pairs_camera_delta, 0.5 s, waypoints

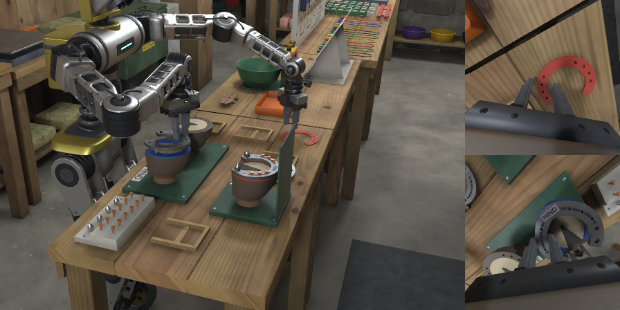R -150 -62 1569, -2 89 45, -70 31 -64, 23. L 208 -113 1936, -2 89 45, 54 39 -75, 38. Base. Camera 1653, 2 -90 -44

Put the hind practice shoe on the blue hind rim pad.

R: position x=+0 y=+11 z=+3 rotation rx=-0.4 ry=-1.0 rz=-0.3 grip=-23 | L: position x=+0 y=+0 z=+0 rotation rx=+0.1 ry=+0.0 rz=+0.0 | base forward=+0 left=+0 turn_left=+0.0
